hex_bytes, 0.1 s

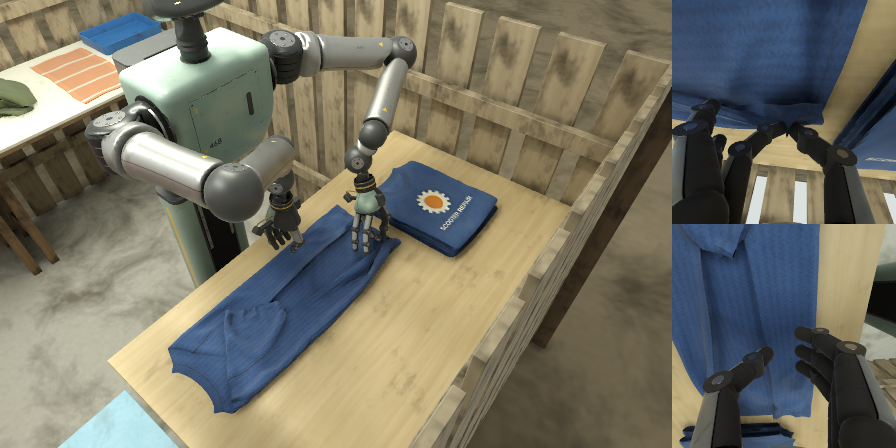R -150 953 840, 0 100 0, -77 0 64, 24, tips 0 -22 145, 23 20 147, 0 20 146, -23 20 146. L 105 999 910, 26 89 -38, 72 9 69, 0, tips 0 14 145, 23 -78 145, 0 -3 147, -23 -77 145. Base. Camera 1056, -1 72 69, 100 2 0

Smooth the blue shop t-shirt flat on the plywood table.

800800800800800800CEF80080080080080080080080080080080080083980180D8037D87E2FFD800800800800800800800800800800800800800800800
